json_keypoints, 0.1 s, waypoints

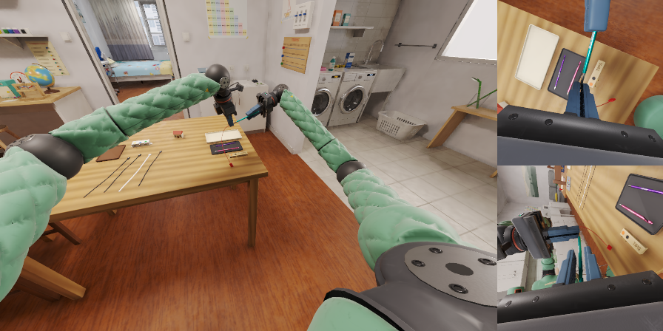R 833 -355 196, -18 93 -33, 36 -25 -90, 16. L 827 -260 178, 26 -25 -93, -97 -7 -25, 3. Camera 143 -41 487, 72 -33 -61, -41 -91 0
{"right": {"points": [854.5, -466.6, 235.3, 826.8, -350.7, 212.3, 839.7, -359.5, 180.3]}, "left": {"points": [796.5, -229.9, 290.1, 815.8, -261.1, 175.3, 838.3, -259.6, 181.0]}}

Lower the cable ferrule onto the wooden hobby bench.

{"right": {"points": [841.7, -462.5, 248.9, 815.7, -352.0, 206.1, 847.4, -356.3, 190.5]}, "left": {"points": [796.1, -230.4, 290.6, 816.9, -261.8, 176.2, 836.5, -260.2, 181.1]}}
